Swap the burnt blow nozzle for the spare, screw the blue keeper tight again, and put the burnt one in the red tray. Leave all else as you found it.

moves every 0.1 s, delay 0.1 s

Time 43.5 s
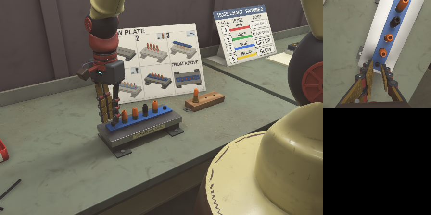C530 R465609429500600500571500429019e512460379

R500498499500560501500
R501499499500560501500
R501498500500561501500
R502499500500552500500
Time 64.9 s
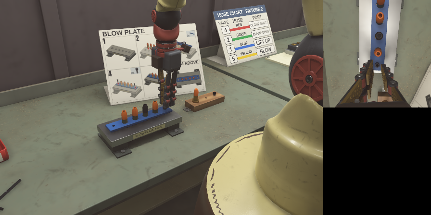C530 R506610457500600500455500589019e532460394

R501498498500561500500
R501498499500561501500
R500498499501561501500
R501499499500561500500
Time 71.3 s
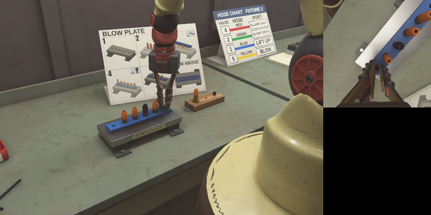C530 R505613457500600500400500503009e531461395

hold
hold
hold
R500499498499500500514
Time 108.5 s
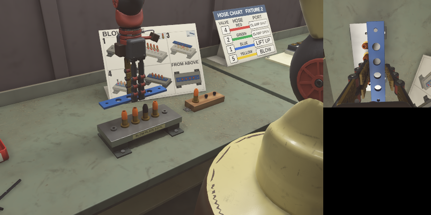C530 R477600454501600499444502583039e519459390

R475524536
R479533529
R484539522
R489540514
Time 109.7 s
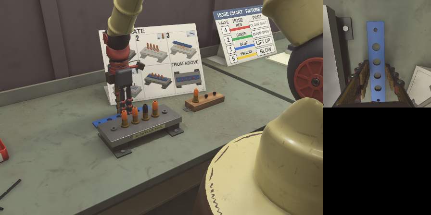C530 R467629470500600499444501583039e508486407

R500499498501500500517
hold
hold
R501499499500500500500
hold
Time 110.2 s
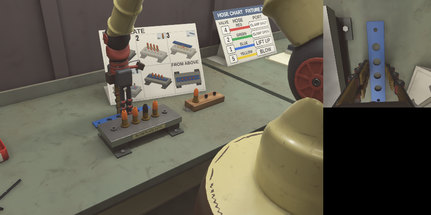C530 R467630470500600500444500583043e508486407

hold
hold
hold
R500498498
hold
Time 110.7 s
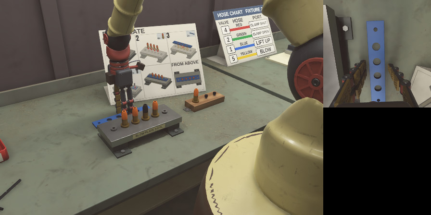C530 R467630470500600500444500583056e508486407

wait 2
R501489499500500500486
R501480499501502501500
R501469498504509504500
R503464495508517507500
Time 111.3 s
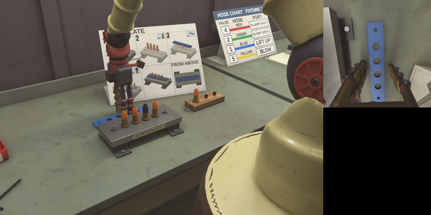C530 R467625470499600501445498584053e510481404

R506457493511526511500
R509453489510533513500
R514455484506538513500
R518460480501540512500
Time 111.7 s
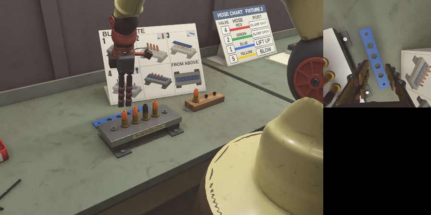C530 R470608467488598518483480597042e519462391

R521466476497542512500
R523470474496542512500
R527475470495541512500
R530479468495538512500e523480470
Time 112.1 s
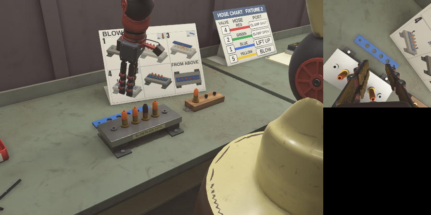C530 R478595457484595525543484589042e529450378

R529484469495532510500e521484473
R526490472496525508500e518488478
R519495479498517506500e512491486
R514499485499511504500e507496491
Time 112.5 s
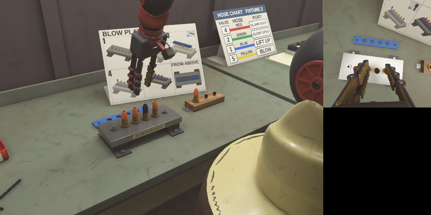C530 R489590445481594528577497563042e537444367

R509501490499506503500e503499496
R506501494499504501500
hold
R501499499500500500500
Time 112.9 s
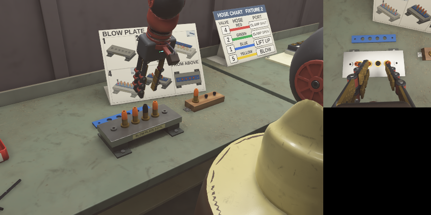C530 R492591441481594529583500556042e538443365

hold
R501498499
R501499499500500500482
R501505500
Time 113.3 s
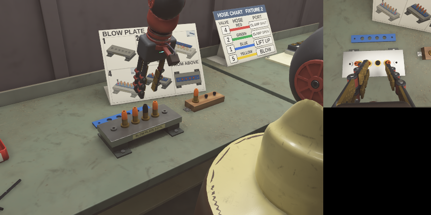C530 R492591441480594529583500556042e538443365

R500512501
R500518501
R500519501
R500520500
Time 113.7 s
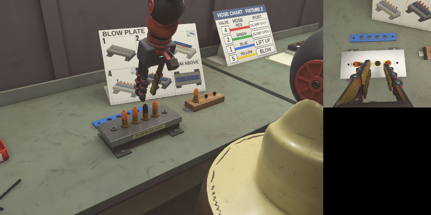C530 R492596442481594529583500556025e535447370

R499518501
R499519502
R498518504
R497516504
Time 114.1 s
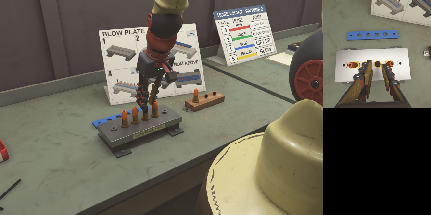C530 R491605443481594529583500556024e533452375

R497513504
R499509502
R500505501
hold
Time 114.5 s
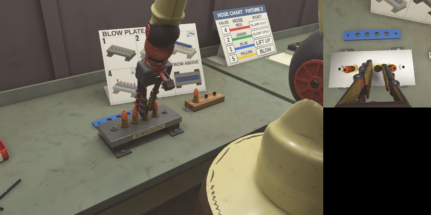C530 R490610445481594529583500556024e531456377

hold
hold
hold
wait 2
R501499500
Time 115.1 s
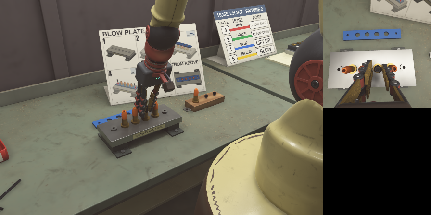C530 R490611445480594529583500556024e531456377

hold
hold
hold
R501499499500500500485
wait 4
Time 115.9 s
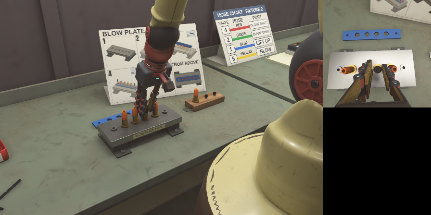C530 R490611445481594529583500556021e531456378

hold
hold
hold
hold
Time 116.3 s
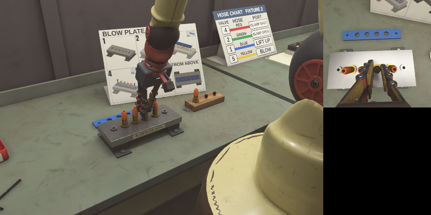C530 R490611445481594529583500556017e531457378

hold
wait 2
R502491499
R502483499
R501477499
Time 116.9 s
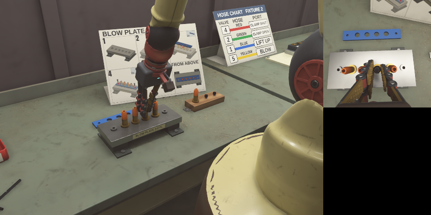C530 R490609445480594529583500556017e532454376

R501477498
R499474498
R496472497500499500500
R487468495500497500500
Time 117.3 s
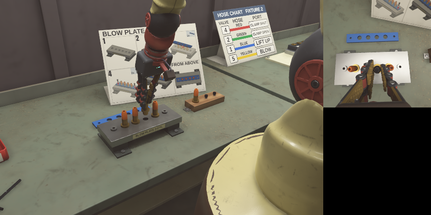C530 R489600445480594529583500556017e534448372

R476468491500496500500
R464471487500495500500
R455477484500495500500
R449484482500494501500
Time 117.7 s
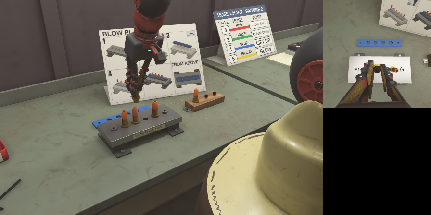C530 R478588441479594528579499561017e531443366

R447489481500493502500
R447494480500492502500
R447497480500492502500
R447500481500492503500
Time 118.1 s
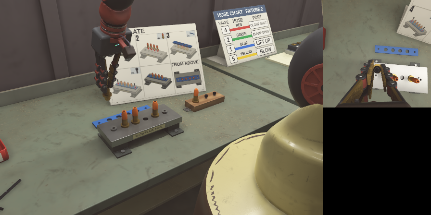C530 R457585435476594526573499568017e523445364

R447502481500491503500
R447503481500491502500
R447504481500491502500
R447506481500491502500
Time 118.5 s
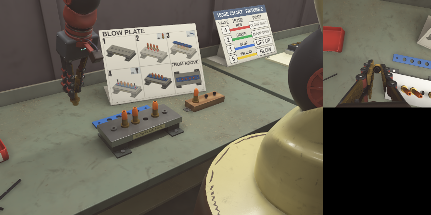C530 R434586428472593524565500576017e512450365

R448507481501491502500
R448508482501492502500
R449508482501492502500
R449509482500492502500
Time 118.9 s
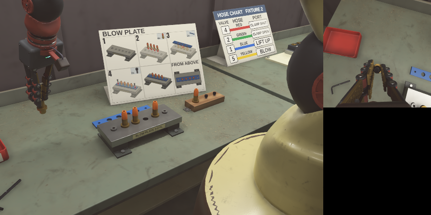C530 R412590421468593521555500583017e500457364

R449510482500492501500
R449511482500492500500
R449512482500493500500
R450511483499494500500
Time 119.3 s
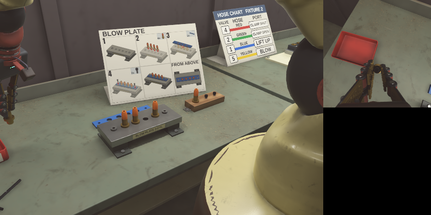C530 R391595414467593518546499589017e486467364

R453512484499494499500
R459510486499495499500
R466509488499496500500
R475506491
